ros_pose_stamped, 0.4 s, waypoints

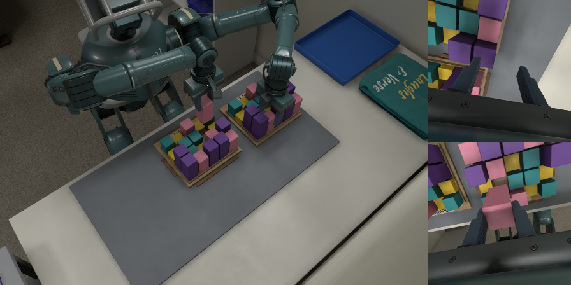R 317 112 224, 0 0 -100, 11 -99 0, 37. L 431 283 173, 0 -1 -100, 99 11 0, 57. Base. Camera 900 -227 1075, -45 29 -85, 53 85 1
right_pose: {position: {x: 0.3167, y: 0.1120, z: 0.2236}, orientation: {x: -0.998, y: -0.056, z: 0.000, w: 0.001}}
right_gripper: {position: 0.0372}
left_pose: {position: {x: 0.4308, y: 0.2832, z: 0.1732}, orientation: {x: 0.668, y: 0.744, z: -0.002, w: 0.004}}
left_gripper: {position: 0.0573}
base: {forward: 0.0000, left: 0.0000, turn_left: 0.000}

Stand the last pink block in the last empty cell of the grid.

right_pose: {position: {x: 0.3182, y: 0.1107, z: 0.1517}, orientation: {x: -0.998, y: -0.056, z: -0.001, w: 0.001}}
right_gripper: {position: 0.0278}
left_pose: {position: {x: 0.4308, y: 0.2830, z: 0.1733}, orientation: {x: 0.668, y: 0.744, z: -0.002, w: 0.004}}
base: {forward: -0.0002, left: 0.0000, turn_left: 0.000}
